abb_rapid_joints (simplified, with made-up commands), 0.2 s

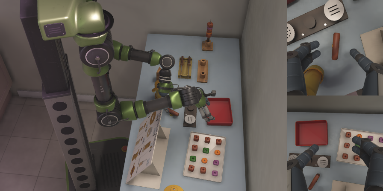R joints 2 -5 105 -142 70 -97, 551 -180 944, 49 -8 -87, -17 -99 0, 74, tips 0 -46 145, 12 45 147, -12 45 146. L joints -23 -3 88 43 -87 57, 409 -21 835, 23 -23 -95, -72 -69 -1, 66, tips 0 42 145, 12 -42 147, -12 -40 147. Torso joints 750. Base. Camera 89 -1247 2409, 9 64 -76, 98 -18 -3
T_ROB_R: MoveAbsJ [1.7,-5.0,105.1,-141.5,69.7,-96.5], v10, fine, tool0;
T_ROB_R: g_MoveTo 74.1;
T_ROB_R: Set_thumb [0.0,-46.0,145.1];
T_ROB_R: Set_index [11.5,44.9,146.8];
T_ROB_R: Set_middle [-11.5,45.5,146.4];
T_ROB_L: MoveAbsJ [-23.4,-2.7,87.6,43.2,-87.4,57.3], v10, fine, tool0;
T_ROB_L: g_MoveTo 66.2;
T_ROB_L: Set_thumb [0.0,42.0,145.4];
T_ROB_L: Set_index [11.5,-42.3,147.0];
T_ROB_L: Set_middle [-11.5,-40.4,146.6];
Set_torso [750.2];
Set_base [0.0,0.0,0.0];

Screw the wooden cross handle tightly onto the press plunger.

T_ROB_R: MoveAbsJ [1.7,-5.0,105.1,-141.5,69.7,-96.6], v10, fine, tool0;
T_ROB_R: g_MoveTo 74.4;
T_ROB_R: Set_thumb [0.0,-46.1,144.8];
T_ROB_R: Set_index [11.5,45.1,147.1];
T_ROB_L: MoveAbsJ [-25.8,3.5,79.6,39.8,-91.2,64.4], v200, fine, tool0;
T_ROB_L: g_MoveTo 45.4;
T_ROB_L: Set_thumb [0.0,30.2,145.4];
T_ROB_L: Set_index [11.5,-31.0,147.0];
T_ROB_L: Set_middle [-11.5,-28.6,146.5];
